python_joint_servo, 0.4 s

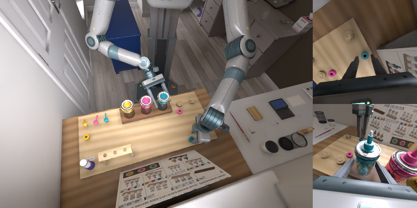R joints 15 30 -65 112 -18 -47 55, 528 -24 908, 74 41 -53, 49 -87 0, 83. L joints 61 12 -75 46 63 -77 -62, 739 142 894, 0 0 -100, 100 -9 0, 47. Torso joints 929. Base. Camera 961 -114 1656, -49 6 -87, 2 100 5
right.servo_j([0.256, 0.530, -1.128, 1.948, -0.318, -0.818, 0.954])
right.gripper.move(0.083)
left.servo_j([1.068, 0.205, -1.301, 0.801, 1.102, -1.336, -1.079])
left.gripper.move(0.047)
torso.move(0.929)
base.move(0.000, 0.000, 0.000)

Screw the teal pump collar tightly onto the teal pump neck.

right.servo_j([0.255, 0.529, -1.129, 1.949, -0.319, -0.820, 0.954])
left.servo_j([1.040, 0.148, -1.297, 0.660, 1.094, -1.265, -1.151])
